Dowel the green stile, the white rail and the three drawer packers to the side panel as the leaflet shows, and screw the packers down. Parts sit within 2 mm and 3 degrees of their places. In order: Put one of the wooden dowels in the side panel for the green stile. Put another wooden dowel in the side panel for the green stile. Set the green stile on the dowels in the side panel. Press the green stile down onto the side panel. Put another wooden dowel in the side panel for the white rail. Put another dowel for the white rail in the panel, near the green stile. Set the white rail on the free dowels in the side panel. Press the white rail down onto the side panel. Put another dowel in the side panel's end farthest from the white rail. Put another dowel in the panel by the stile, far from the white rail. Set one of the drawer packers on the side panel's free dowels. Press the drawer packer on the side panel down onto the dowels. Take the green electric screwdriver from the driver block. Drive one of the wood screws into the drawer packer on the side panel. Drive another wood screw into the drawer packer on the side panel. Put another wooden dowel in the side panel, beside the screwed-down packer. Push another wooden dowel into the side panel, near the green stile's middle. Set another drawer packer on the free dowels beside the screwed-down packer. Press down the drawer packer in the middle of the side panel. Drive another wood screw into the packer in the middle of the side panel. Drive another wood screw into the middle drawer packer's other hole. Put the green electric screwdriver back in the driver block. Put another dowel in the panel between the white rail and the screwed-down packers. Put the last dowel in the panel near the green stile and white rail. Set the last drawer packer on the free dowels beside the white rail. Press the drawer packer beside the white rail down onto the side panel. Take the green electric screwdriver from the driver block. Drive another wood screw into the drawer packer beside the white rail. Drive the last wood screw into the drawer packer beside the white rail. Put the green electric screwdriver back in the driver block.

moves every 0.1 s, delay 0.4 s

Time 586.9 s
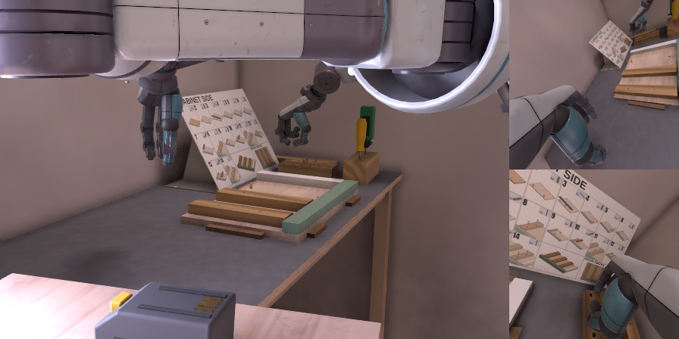C512 R534580699500600500431500573005t524540633i526576635m509554593e652485637 L460550512500600500539500408060t521482654i529402655m506402654e460494373

R500506500
hold
hold
R500500500
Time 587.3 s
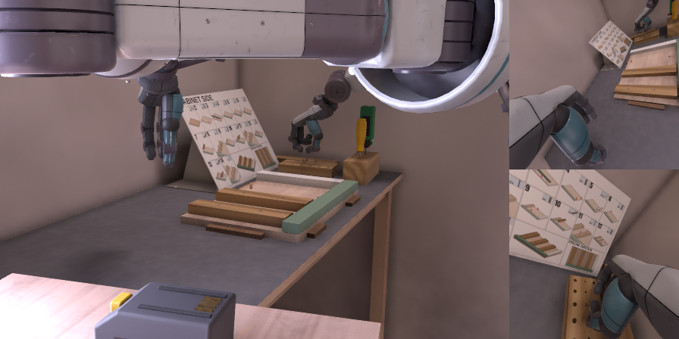C512 R544587709500600500433499575005t524540633i526576635m509554593e654489636 L460550512500600500539500408060t521482654i529402655m506402654e460494373

R499501500
R499506500
R499511500
R500513500499500500500
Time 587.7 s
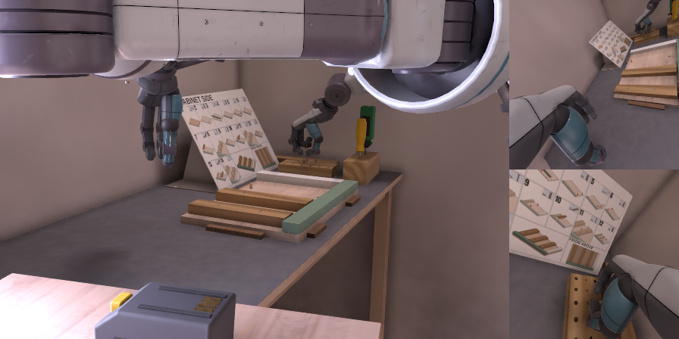C512 R544589709500600501434499575005t524540633i526576635m509554593e653489637 L460550512500600500539500408060t521482654i529402655m506402654e460494373

R500510501
R500506500
hold
hold
